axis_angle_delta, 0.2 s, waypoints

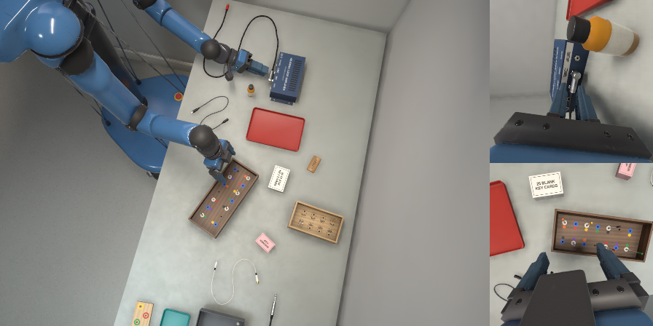R 519 -299 133, 32 -6 -94, -1 -100 6, 94. L 535 132 44, 93 5 -36, -36 -2 -93, 20. Base. Camera 674 -611 1501, -7 24 -97, 96 29 0

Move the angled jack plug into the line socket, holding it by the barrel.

right position: 0.0 0.0 0.0
left position: 1.1 0.1 -1.0
